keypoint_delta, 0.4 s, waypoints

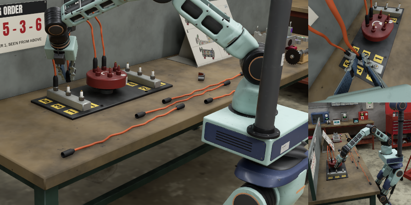R -274 536 1693, 3 79 62, 100 0 -5, 17. Base. Camera 659, 2 35 94, 100 -5 0

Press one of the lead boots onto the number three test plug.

R499511501517501498484501500 B500500500
